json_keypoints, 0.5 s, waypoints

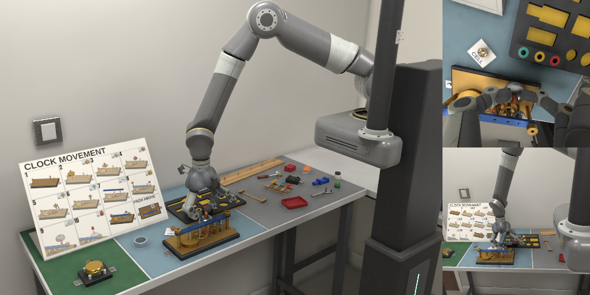R 360 439 924, 1 -3 -100, 23 -97 3, 16, tips 0 -20 158, 30 125 157, 0 19 160, -30 125 157. Camera -692 1082 1599, 78 -53 -34, -56 -83 0
{"arm": {"points": [359.0, 442.6, 1044.0, 356.0, 456.3, 923.4, 364.4, 421.0, 924.7], "thumb": [0.0, -20.3, 157.7], "index": [30.3, 124.6, 157.1], "middle": [0.0, 19.4, 160.5], "ring": [-30.3, 124.6, 156.9]}}

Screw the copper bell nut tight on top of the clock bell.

{"arm": {"points": [328.6, 455.5, 1043.6, 325.7, 469.5, 923.1, 334.2, 434.0, 924.3], "thumb": [0.0, -21.3, 157.7], "index": [30.3, 124.6, 157.4], "middle": [0.0, 18.0, 159.7], "ring": [-30.3, 124.1, 157.4]}}
